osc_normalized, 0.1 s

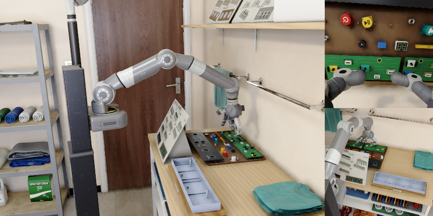R 771 -193 116, 11 1 -99, 18 98 4, 41, tips 0 -33 158, 30 122 159, 0 31 160, -30 122 159. Base. Camera -190 -1717 738, 31 92 -26, 94 -33 -4

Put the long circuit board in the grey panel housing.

[0.055, -0.058, -0.080, 0.004, -0.013, -0.002, 0.46, 0.000, 0.000, 0.000, 0.000, 0.000, 0.000, 0.000, 0.000, 0.000, 0.000, 0.000, 0.000, 0.000, 0.000, 0.000]
